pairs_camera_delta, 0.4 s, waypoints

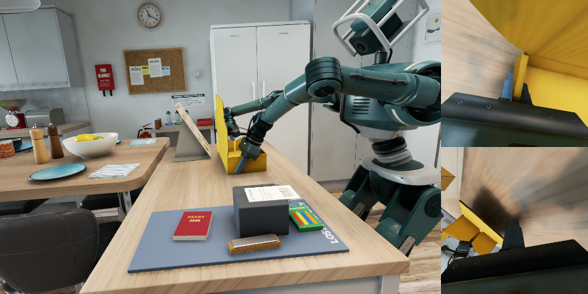R 71 -8 1349, 13 89 -44, 39 36 84, 0. L 67 88 964, -43 87 25, -15 -34 93, 9. Base. Camera 328, -6 -97 -23

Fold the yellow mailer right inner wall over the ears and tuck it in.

R: position x=+2 y=-19 z=-43 rotation rx=+0.5 ry=+0.0 rz=+0.4 | L: position x=-1 y=+9 z=+3 rotation rx=-0.9 ry=-0.7 rz=+1.1 grip=-9 | base forward=+0 left=+0 turn_left=+0.0
